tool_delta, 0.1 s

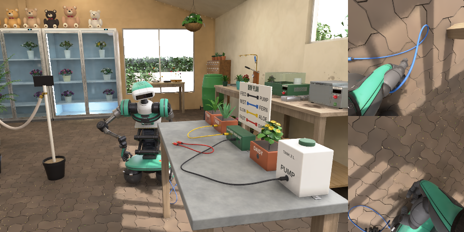R -448 905 2240, 71 70 5, -70 71 8, 13, tips 17 27 107, 17 67 108, 6 43 75, -10 40 66, -21 39 60. L -121 1135 2293, -91 26 -32, -29 -96 4, 0, tips 57 -99 78, 22 -55 81, 5 -55 86, -12 -52 87, -30 -53 78. Base. Camera 1324, 0 21 98, 100 2 0

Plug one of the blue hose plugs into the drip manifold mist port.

R500500500500500500501t500500500i500500500m499501500r500500501l500500500 L516526505491499501500t501500500i500500500m500500500r500500500l500500500 B500500500
